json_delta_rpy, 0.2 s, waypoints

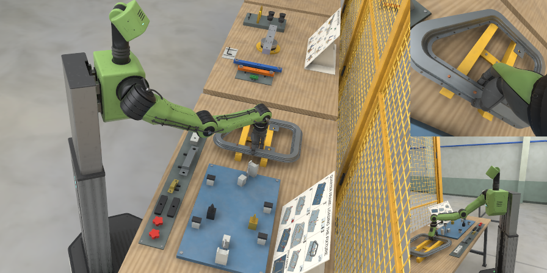R 633 -105 28, -24 -43 -87, 52 70 -49, 19, tips 16 27 124, 22 64 126, 5 59 124, -12 68 121. Base. Camera -248 -1467 1403, 32 70 -63, 93 -35 8

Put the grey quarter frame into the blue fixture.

{"arm": {"position": {"x": -0.1, "y": 3.8, "z": 16.7}, "rotation": {"roll": 0.7, "pitch": -2.0, "yaw": -2.5}, "grip": 0.05, "thumb": {"thumb_x": 4.5, "thumb_y": 34.0, "thumb_z": -14.0}, "index": {"index_x": -2.0, "index_y": -22.9, "index_z": -8.0}, "middle": {"middle_x": 0.0, "middle_y": -7.0, "middle_z": -3.0}, "ring": {"ring_x": 0.1, "ring_y": -2.7, "ring_z": -0.8}}}
